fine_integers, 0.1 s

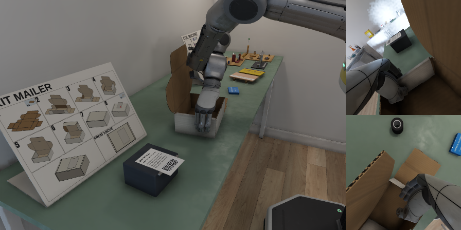R 621 -35 882, 7 84 -54, 0 -54 -84, 27, tips 15 29 134, 25 72 135, 6 72 136, -12 73 132. L 582 163 820, 1 -5 -100, 1 -100 5, 3, tips 18 -43 132, 23 -63 134, 7 -63 134, -12 -63 130. Base. Camera 405 978 1282, 30 -84 -45, -94 -33 0
62120,-3512,88208,-21401,363,-712,2725,1499,2870,13390,2467,7191,13472,642,7239,13558,-1158,7288,13168,58245,16294,81976,30866,178,115,323,1760,-4347,13175,2283,-6262,13421,653,-6318,13409,-1165,-6337,13019,0,0,0

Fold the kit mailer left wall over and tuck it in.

62072,-3487,87305,-21269,384,-654,3473,1523,2782,13431,2788,8707,13598,643,7231,13561,-1433,8232,13319,58312,16221,80618,31733,195,-19,0,2048,-7391,11599,2162,-4489,12674,642,-5468,13097,-1155,-6063,12953,-4,-2,-2
